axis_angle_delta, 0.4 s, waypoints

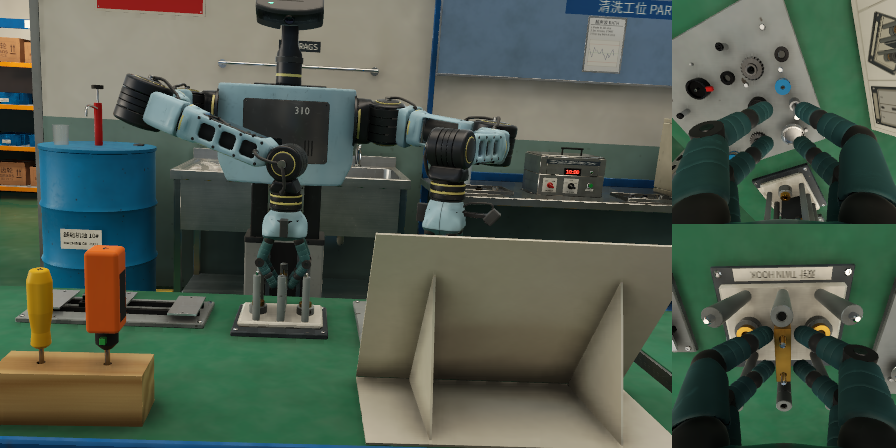R 427 19 79, 0 0 -100, 1 100 0, 17, tips 19 -17 130, 19 17 131, -19 17 131, -19 -17 131. L 524 296 125, 0 0 -100, 92 -40 0, 19, tips 18 17 131, 19 -18 131, -19 -18 131, -19 17 131. Base. Camera 1563 62 415, -98 4 -19, 4 100 5

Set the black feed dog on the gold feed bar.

right position: -0.1 -0.7 3.3; gripper: 2.2; thumb: 0.0 -0.3 0.1; index: 0.0 0.2 0.0; middle: 0.0 0.2 0.0; ring: 0.0 -0.2 0.0
left position: 0.0 0.0 0.0; rotation: 1.00 -0.03 0.00 0.1; gripper: 1.9; thumb: 0.0 0.0 0.0; index: 0.0 0.0 0.0; middle: 0.0 0.0 0.0; ring: 0.0 0.0 0.0
base: 0.0 0.0 0.0
